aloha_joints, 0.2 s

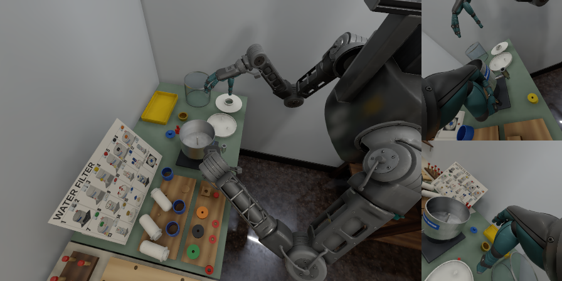R joints 10 14 -6 131 21 -85 1, 507 -175 1036, 24 10 -97, 91 32 26, 96, tips 15 -12 123, 21 106 124, 4 106 125, -13 107 122. L joints 21 37 -27 109 70 -77 -40, 467 137 923, 2 -5 -100, -24 97 -6, 0, tips 18 -36 106, 19 -53 108, 6 -44 68, -10 -41 61. Torso joints 392. Base. Camera 434 517 1638, 8 -56 -82, -98 -19 3
[0.368, 0.638, -0.477, 1.909, 1.216, -1.343, -0.699, 0.00, 0.018, -0.036, 0.106, 0.019, -0.053, 0.108, 0.006, -0.044, 0.068, -0.010, -0.041, 0.061, 0.167, 0.238, -0.112, 2.287, 0.374, -1.486, 0.016, 1.00, 0.015, -0.012, 0.123, 0.021, 0.106, 0.124, 0.004, 0.106, 0.125, -0.013, 0.107, 0.122, 0.392, 0.000, 0.000, 0.000]

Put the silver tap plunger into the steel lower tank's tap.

[0.416, 0.547, -0.542, 1.970, 1.118, -1.385, -0.562, 0.00, 0.018, -0.038, 0.105, 0.020, -0.051, 0.107, 0.006, -0.044, 0.068, -0.010, -0.041, 0.061, 0.167, 0.238, -0.111, 2.287, 0.375, -1.487, 0.016, 1.00, 0.015, -0.012, 0.123, 0.021, 0.106, 0.124, 0.004, 0.106, 0.125, -0.013, 0.107, 0.122, 0.392, 0.000, 0.000, 0.000]
